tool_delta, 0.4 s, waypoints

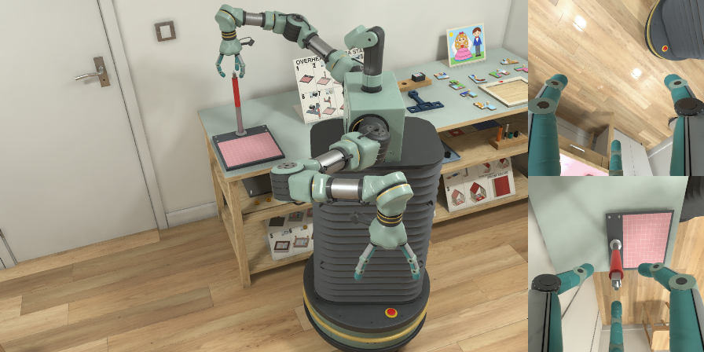R -193 893 1969, 1 100 -1, -27 0 -96, 73, tips 0 -44 147, 39 22 146, -38 23 146. L 242 964 904, 0 100 0, 6 0 100, 142, tips 0 82 147, 71 -41 147, -71 -41 147. Base. Camera 1216, -4 59 80, 100 7 0

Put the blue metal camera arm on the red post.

R503447482500499458501t500500500i501500500m500500500 L500500500 B500500500
